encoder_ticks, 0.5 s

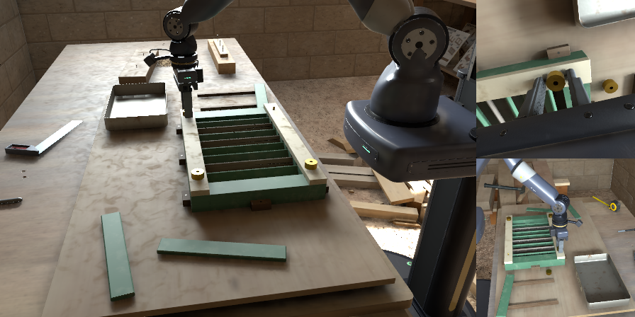R joints 23 55 72 0 53 -29, 547 -210 95, -1 0 -100, 11 -99 0, 33. Torso joints 519. Base. Camera 564 835 520, -13 -87 -48, -99 15 0
2313,2675,2869,2046,2651,1713,33,519,0,0,2048

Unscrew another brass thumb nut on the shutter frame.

2314,2677,2866,2050,2655,2437,33,519,0,0,2048
